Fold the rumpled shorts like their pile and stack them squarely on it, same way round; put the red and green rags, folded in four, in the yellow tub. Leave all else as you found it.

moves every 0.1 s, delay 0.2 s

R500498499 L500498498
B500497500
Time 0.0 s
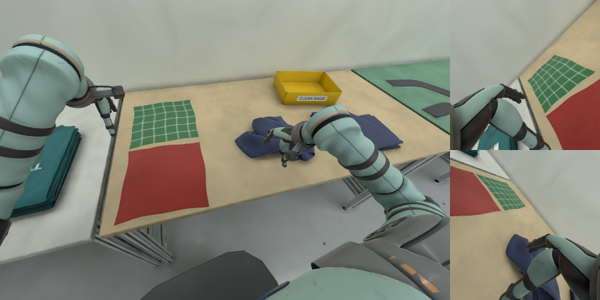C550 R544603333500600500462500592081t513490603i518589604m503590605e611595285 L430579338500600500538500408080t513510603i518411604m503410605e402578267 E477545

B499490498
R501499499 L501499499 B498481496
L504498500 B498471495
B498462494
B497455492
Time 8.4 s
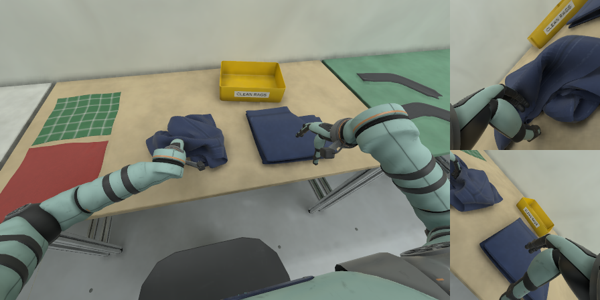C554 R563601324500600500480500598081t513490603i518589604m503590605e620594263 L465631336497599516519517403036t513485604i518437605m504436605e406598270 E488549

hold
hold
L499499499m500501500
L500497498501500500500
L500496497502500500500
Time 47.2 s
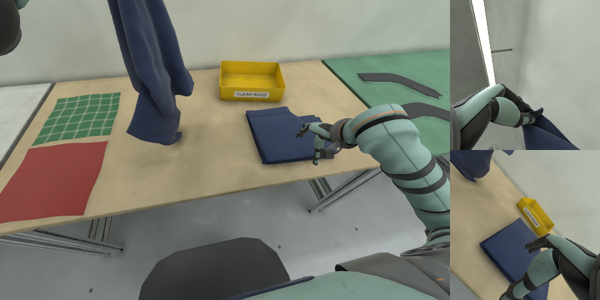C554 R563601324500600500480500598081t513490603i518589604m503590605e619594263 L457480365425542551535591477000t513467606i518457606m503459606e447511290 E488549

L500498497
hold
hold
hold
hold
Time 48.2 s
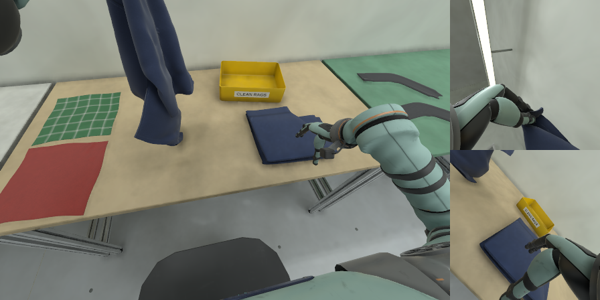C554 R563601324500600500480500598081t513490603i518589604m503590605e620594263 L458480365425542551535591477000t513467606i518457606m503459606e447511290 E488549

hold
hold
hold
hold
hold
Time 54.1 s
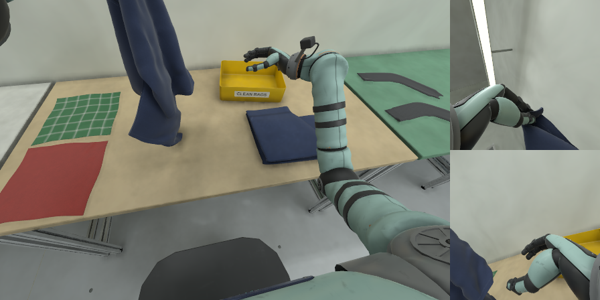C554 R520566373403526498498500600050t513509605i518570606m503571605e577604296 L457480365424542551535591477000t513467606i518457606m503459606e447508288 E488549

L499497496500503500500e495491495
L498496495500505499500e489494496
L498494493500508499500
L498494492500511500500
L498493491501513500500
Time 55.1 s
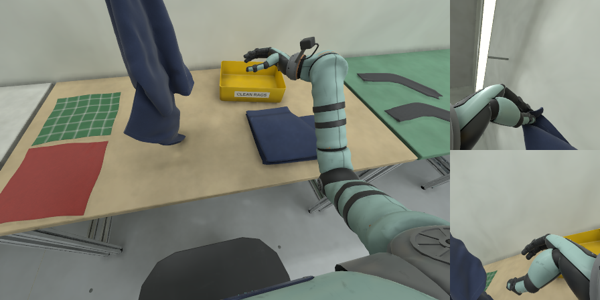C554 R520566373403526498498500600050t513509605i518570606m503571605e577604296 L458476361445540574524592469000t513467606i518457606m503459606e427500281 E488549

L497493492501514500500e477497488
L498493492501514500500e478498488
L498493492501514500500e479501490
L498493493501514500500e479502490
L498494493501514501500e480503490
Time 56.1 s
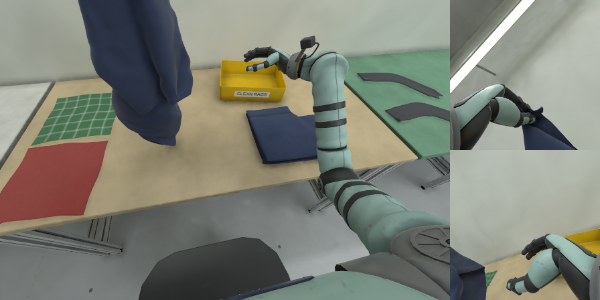C554 R520566373403526498498500600050t513509605i518570606m503571605e577604296 L458471356490535593505593465000t513467606i518457606m503460606e403501268 E488549

L498497494501514500500
L498498495501515500500
L498498496500515500500
L498498496500514500500
L498498495500514500500e490505492
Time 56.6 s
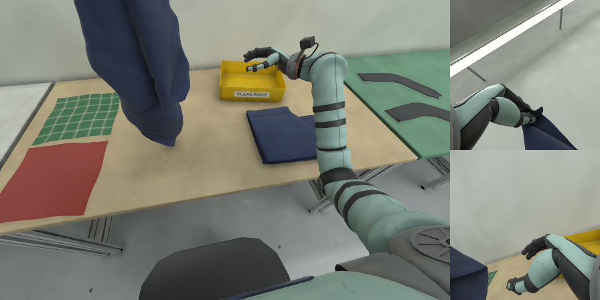C554 R520566373403526498498500600050t513509605i518570606m503571605e577604296 L458471354516534593494594466000t514467606i518457606m503460606e394506264 E488549

L498498495500514500500e491503491
L499498495500514500500
L499498496500514500500
L498498497500515500500
L499499496500515500500
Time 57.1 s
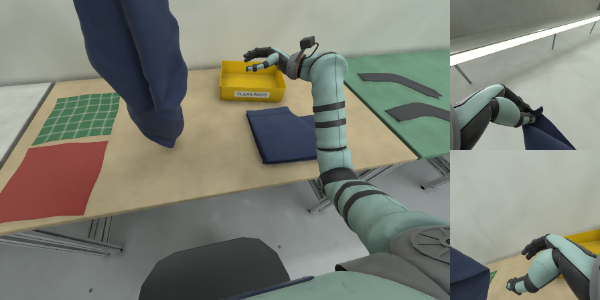C554 R520566373403526498498500600050t513509605i518570606m503571605e577604297 L458470352539534585486594469000t514467606i518457606m503460606e390508260 E488549

L500498496500514500500
L500497496500514500500
L499497495501514499500e510480491
L499498495501514499500e509489499
L499499497500514500500e510492504
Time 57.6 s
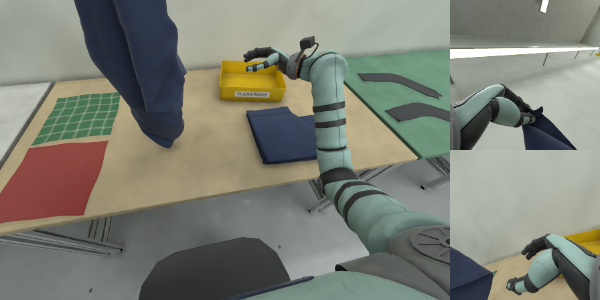C554 R520566373403526498498500600050t513509605i518570606m503571605e577604297 L457470351561534572478594475000t514467606i518457606m503460605e392500253 E488549

L499499498499514500500
L500498498499515500500
L500498497500515500500
L500498496501514500500
L500499497500514500500
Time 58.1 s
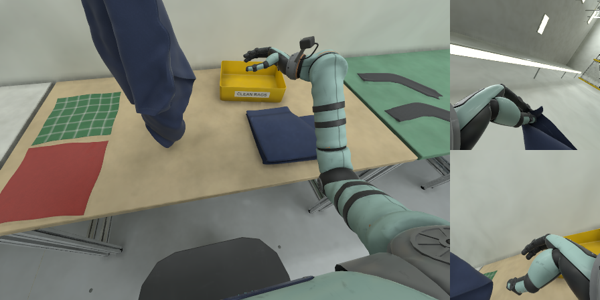C554 R520566373403526498498500600050t513509605i518570606m503571605e577604296 L458470349578534552472594481000t514467606i518457606m503460605e397497257 E488549

L500498498500514500500
L500498498500514500500
L500498498500514500500
L500498498501514500500
L501498498501514500500
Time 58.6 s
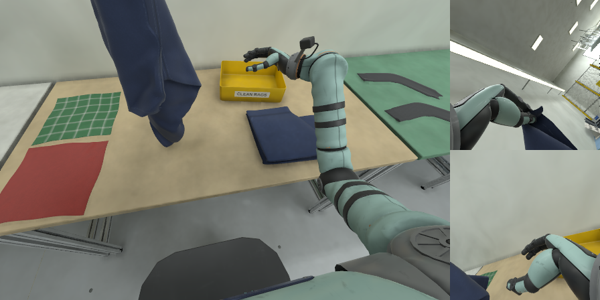C554 R520566373403526498498500600050t513509605i518570606m503571605e577604296 L457470348589534529467594489000t514467606i518457606m503461605e403500267 E488549

L501498498500514499500
L501499498500513499500
L500499498500511500500
L501498498500508500500
L502499495500505499500e536519524
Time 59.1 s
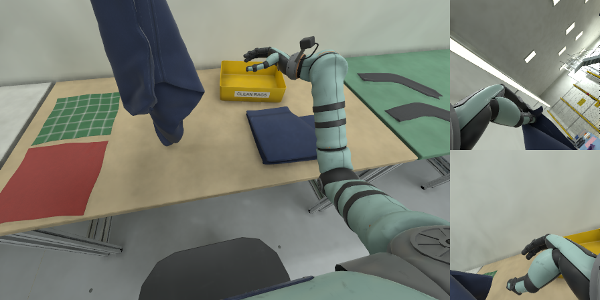C554 R520566373403526498498500600050t513509605i518570606m503571605e577604296 L457470348594534507466594498000t514467606i518457606m503461605e417507282 E488549

Le519511512
hold
hold
hold
hold
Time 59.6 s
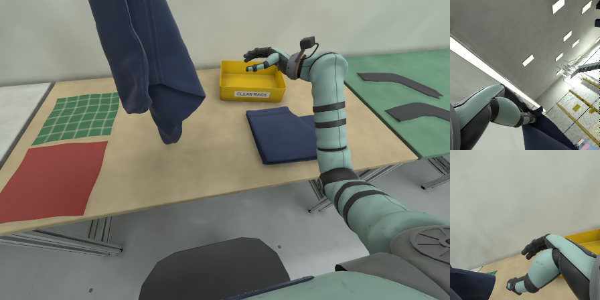C554 R520566373403526498498500600050t513509605i518570606m503571605e577604296 L457470348594534502466594499000t514467606i518457606m503461605e427512288 E488549

hold
hold
hold
hold
hold
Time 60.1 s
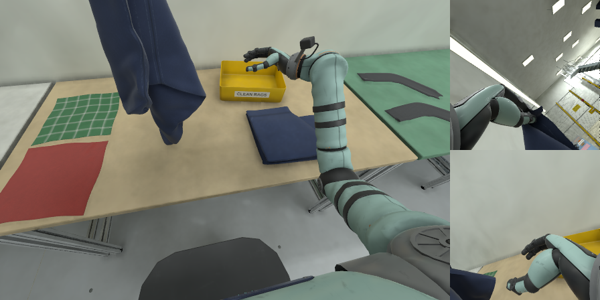C554 R520566373403526498498500600050t513509605i518570606m503571605e577604296 L457470348594534502466594499000t514467606i518457606m503461605e427512288 E488549

hold
hold
L501500496
hold
hold
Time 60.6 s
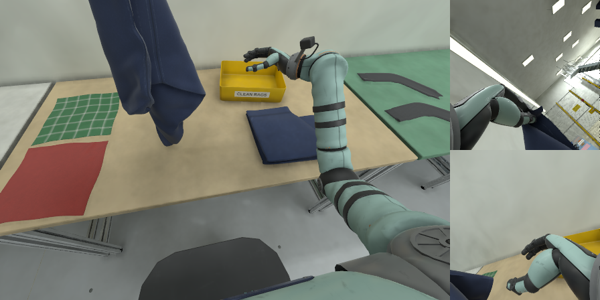C554 R520566373403526498498500600050t513509605i518570606m503571605e577604296 L457470348594534503466594499000t514467606i518457606m503461605e427512288 E488549

hold
hold
hold
hold
hold
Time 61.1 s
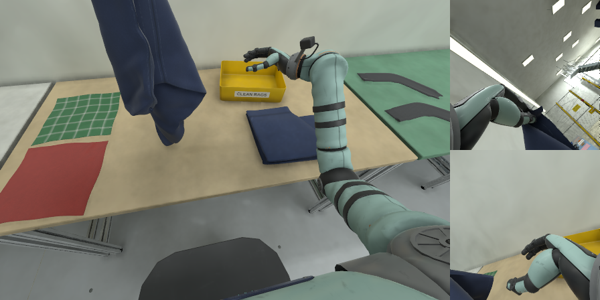C554 R520566373403526498498500600050t513509605i518570606m503571605e577604296 L457470348594534502466594499000t514467606i518457606m503461605e428512288 E488549

hold
hold
hold
hold
hold
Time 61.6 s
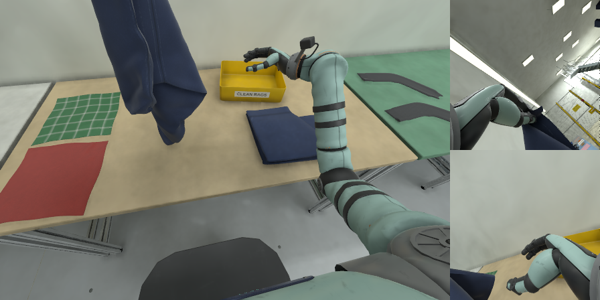C554 R520566373403526498498500600050t513509605i518570606m503571605e577604296 L457470348594534502466594499000t514467606i518457606m503461605e427512288 E488549

hold
hold
hold
hold
hold
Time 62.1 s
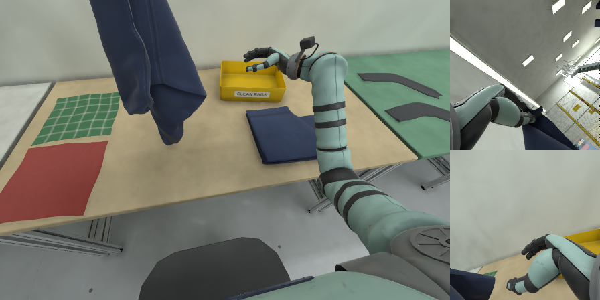C554 R520566373403526498498500600050t513509605i518570606m503571605e577604296 L457470348594534502466594499000t514467606i518457606m503461605e427512288 E488549

hold
hold
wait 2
L499499497499499500500e480493490
L500499497496499499500e465487480
L498500495493498497500
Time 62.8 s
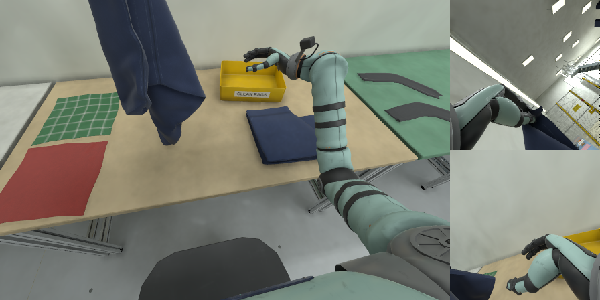C554 R520566373403526498498500600050t513509605i518570606m503571605e577604296 L457470348594534502466594499000t514467606i518457606m503461605e424510286 E488549

L498499495491497497500
L498500497489496497500
L499499499488495496500
L500499499488496495500e487495486
L499499499488496496500
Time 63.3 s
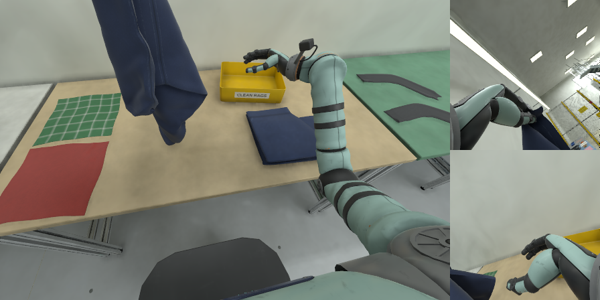C554 R520567373403526498498500600050t513509605i518570606m503571605e577604296 L457471348596529502472594481000t514467606i518457606m503461605e408506276 E488549

L499498499487496496500
L499498498487496496500
L499499498488495496500
L499499499488495496500
L499499499488496496500
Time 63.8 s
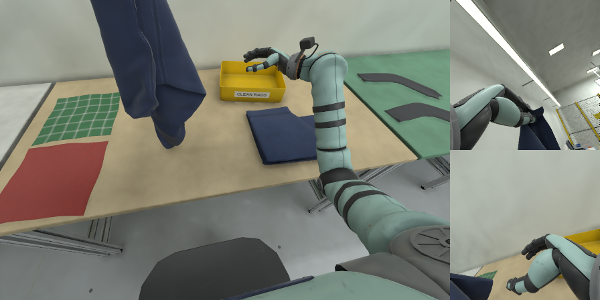C554 R520566373403526498498500600050t513509605i518570606m503571605e577604296 L457471348598521503482588457000t514467606i518457606m503461605e402503268 E488549

L499498499488496495500
L499498499487496495500
L499498499487496496500
L499498499488496496500
L500499498488496496500
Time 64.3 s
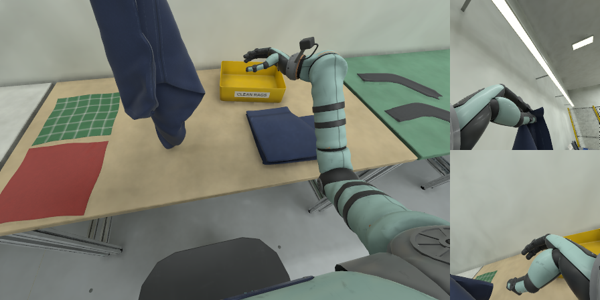C554 R520566373403526498498500600050t513509605i518570606m503571605e577604296 L456471349599514507494576435000t514467606i518457606m503461605e398500262 E488549

L500499498487496496500
L499498499488496496500
L499498499488496496500
L500498499487496496500
L500498499487496496500
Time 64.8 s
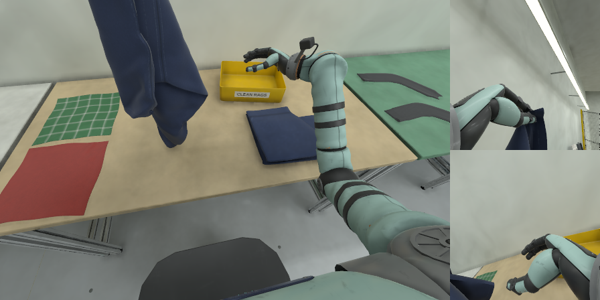C554 R520566373403526498498500600050t513509605i518570606m503571605e577604296 L455471350599508512505559419000t514467606i518457606m503461605e397497257 E488549

L499499499488496496500
L499499499488496496500
L500498499487496496500e510487491
L500498499487495496500
L500498499488495496500
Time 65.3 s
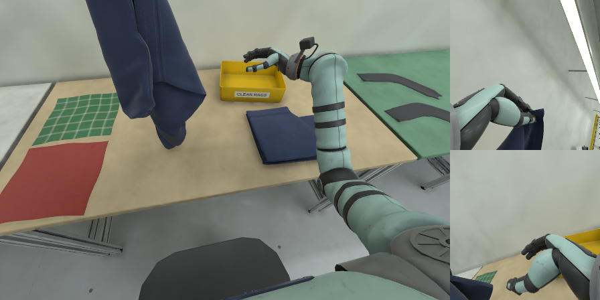C554 R520566373403526498498500600050t513509605i518570606m503571605e577604297 L455471351598503518515536408000t514467606i518457606m503461605e399491251 E488549

L500498499488496496500
L500498499487496496500
L500498498488496496500
L500498498490496496500
L500498499493497498500e515489497
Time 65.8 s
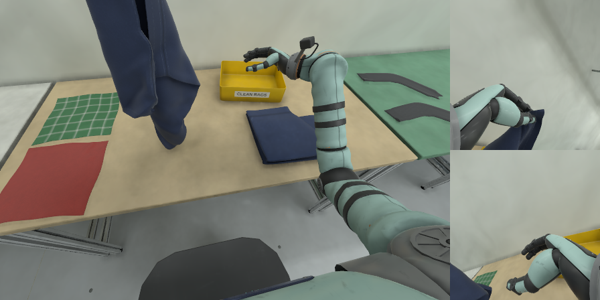C554 R520566373403526498498500600050t513509605i518570606m503571605e577604297 L454471351597501525525511404000t514467606i518457606m503460605e405484246 E488549

L500498499495499499500
L501498498497499499500
hold
hold
hold
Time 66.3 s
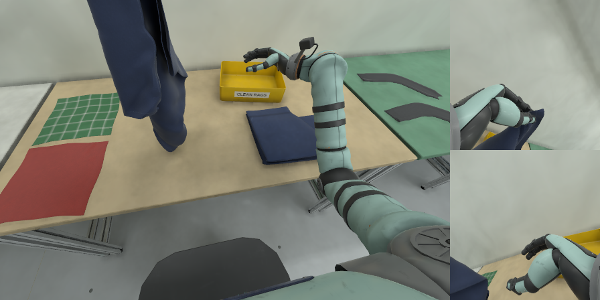C554 R520566373403526498498500600050t513509605i518570606m503571605e577604297 L454471352596500529529500404000t514467606i518457606m503460605e410481244 E488549

hold
hold
hold
hold
hold
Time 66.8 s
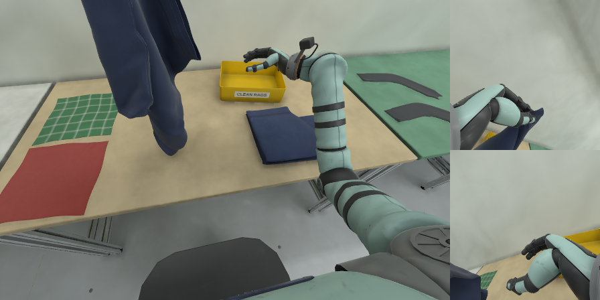C554 R520566373403526498498500600050t513509605i518570606m503571605e577604297 L454471352596500529529500404000t514467606i518457606m503460605e410481244 E488549

hold
hold
L501498499e505499503
hold
hold
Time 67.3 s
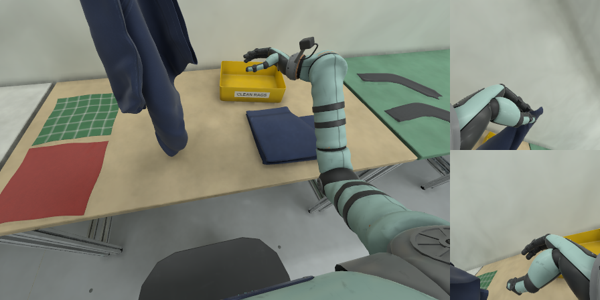C554 R520566373403526498498500600050t513509605i518570606m503571605e577604297 L454471352596500529529500404000t514467606i518457606m503460605e410481244 E488549

hold
hold
hold
hold
hold
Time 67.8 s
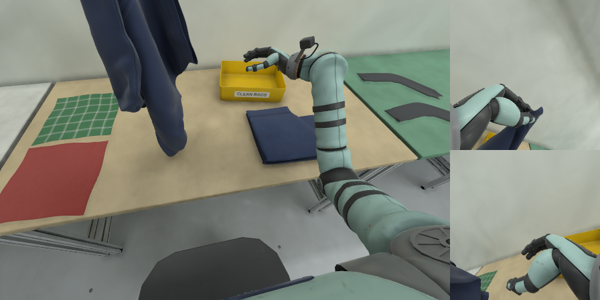C554 R520566373403526498498500600050t513509605i518570606m503571605e577604297 L454471352596500529529500404000t514467606i518457606m503460605e411480244 E488549

hold
hold
hold
hold
hold
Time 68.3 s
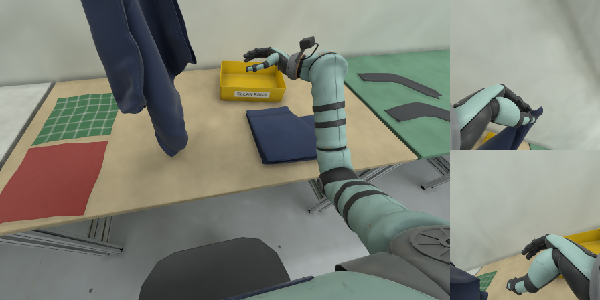C554 R520566373403526498498500600050t513509605i518570606m503571605e577604297 L454471352596500529529500404000t514467606i518457606m503460605e411480244 E488549

hold
hold
hold
hold
hold
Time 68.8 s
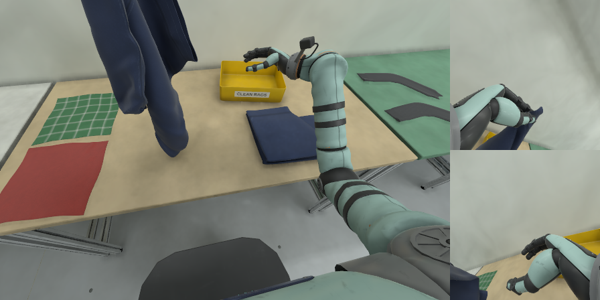C554 R520566373403526498498500600050t513509605i518570606m503571605e577604297 L454471352596500529529500404000t514467606i518457606m503460605e411480244 E488549

hold
hold
hold
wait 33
R498495493500502500500t500497500i500503500m500503500
R496491487500504500500t500495500i500504500m500504500
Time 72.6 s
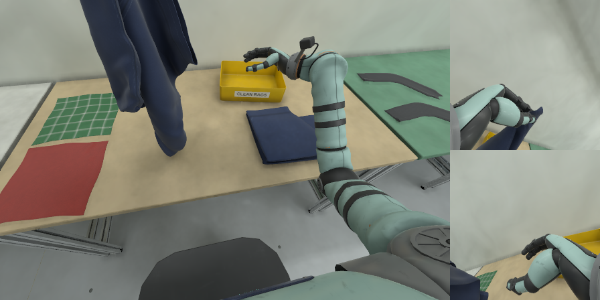C554 R520566373403526498498500600050t513509605i518570606m503571605e577604297 L454471352596500529529500404000t514467606i518457606m503460605e411480244 E488549

R494488482500506500500t500496500
R491485477500508500500
R489483475500510500500i500501500e492506496
R488482475500511500500
R487483476500511500500
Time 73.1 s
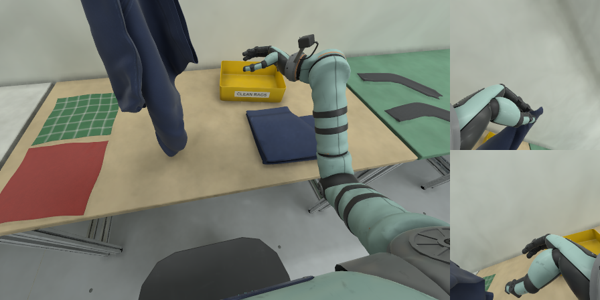C554 R516561365404526509509500600058t513504605i518574606m503575605e576607294 L454471352596500529529500404000t514467606i518457606m503460605e411480244 E488549

R486484478500510500500
R486485480500510500500
R487487482500511500500
R487488484501511500500
R486490485500511500500
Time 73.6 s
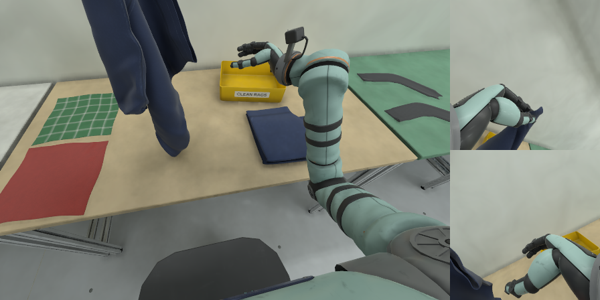C554 R509553354408526529531500595058t513504605i518574606m503575605e568607296 L454471352596500529529500404000t513467606i518457606m503460605e411480244 E488549

R486491487500511500500
R486492489500511500500e477494506
R485493490500511500500e482492508
R486494491500511500500e480493505
R486496493500510500500e477495501
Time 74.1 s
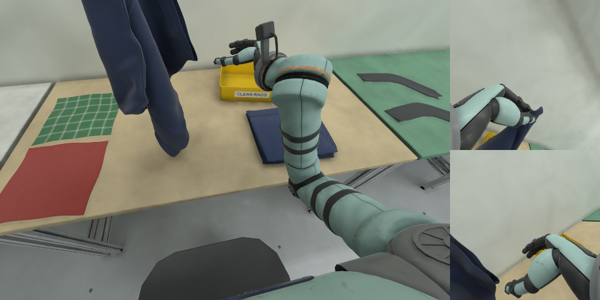C554 R502548348417526549551500586058t513504605i518574606m503575605e555605299 L454471352596500529529500404000t513467606i518457606m503460605e411480244 E488549

R486498495500508500500e479496500
R486499497500505500500e486497501 L501498498
R486500500
R486501504
R486502507
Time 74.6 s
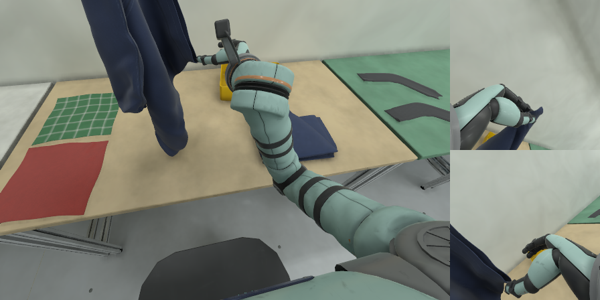C554 R494547347425526561563500578058t513504605i518574606m503575605e545602299 L454471352596500529529500404000t513467606i518457606m503460605e411480244 E488549

R486503510
R486504512
R487504512
R488504512e506493507
R491504509
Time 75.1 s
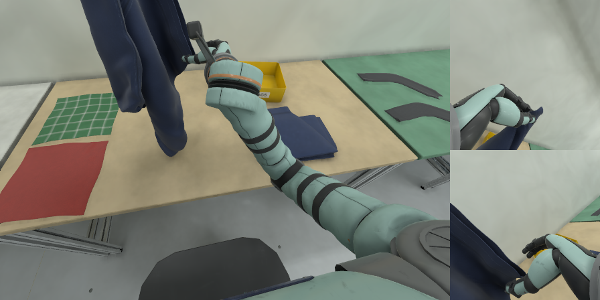C554 R485550352425526561563500578058t513504605i518574606m503575605e544600301 L454471352596500529529500404000t513467606i518457606m503460605e411480244 E488549

R495503506
hold
hold
R501498499
hold
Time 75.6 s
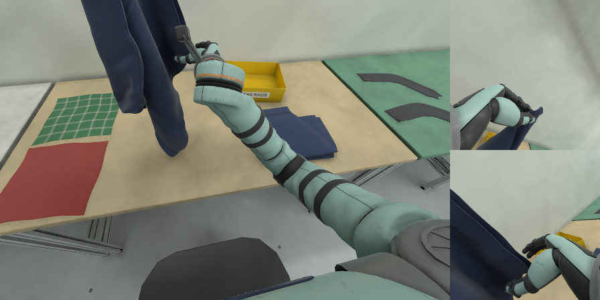C554 R481552356425526561563500578058t513504605i518574606m503575605e546599303 L454471352596500529529500404000t513467606i518457606m503460605e411480244 E488549

hold
hold
hold
hold
hold
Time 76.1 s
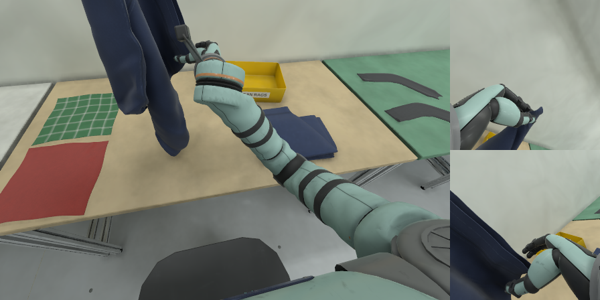C554 R481552357425526560563500578058t513504605i518574606m503575605e546598303 L454471352596500529529500404000t513467606i518457606m503460605e411480244 E488549

hold
R500499499t500504500i500496500m500495500
R499499500
Ri500496500m500495500
R500499500t500504500i500496500m500495500
Ri500496500m500495500
Rt500503500i500496500m500495500
Rt500504500i500495500m500495500
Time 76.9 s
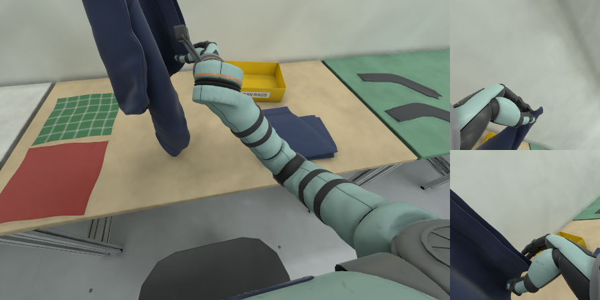C554 R480553357425526561563500578047t513509605i518569606m503568605e546598303 L454471352596500529529500404000t513467606i518457606m503460605e411480244 E488549

Rt500504500i500495500m500495500
Rt500504500i500494500m500495500
Rt500504500i500494500m500495500
Rt500505500i500494500m500495500
Rt500505500i500494500m500495500
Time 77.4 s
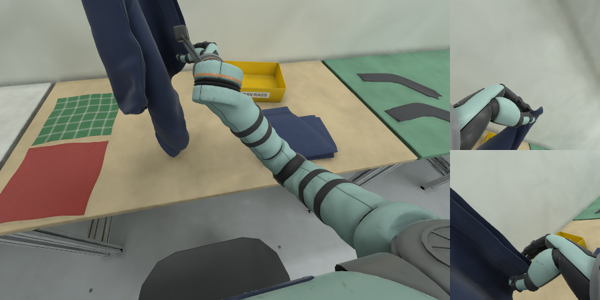C554 R481553357425526560563500578034t513514605i518561606m504560605e546598303 L454471352596500529529500404000t513467606i518457606m503460605e411480244 E488549

Rt500505500i500494500m500495500
Rt500505500i500494500m500495500
Rt500506500i500494500m500495500
Rt500506500i500493500m500495500
Rt500506500i500493500m500495500
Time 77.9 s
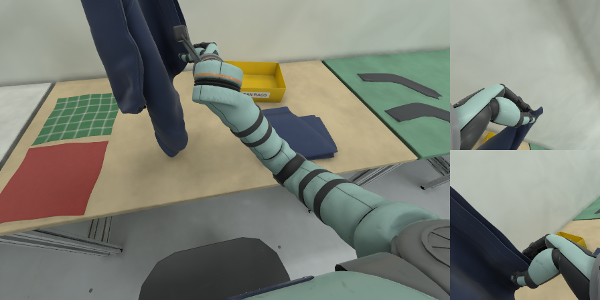C554 R481553357425526560563500578018t513521605i518552606m504552605e546598303 L454471352596500529529500404000t513467606i518457606m503460605e411480244 E488549

Rt499506500i500493500m500495500
Rt499506500i500493499m500495500
Rt500506500i500493498m500495500
Rt500507499m500494499
Rt500508499m500494499
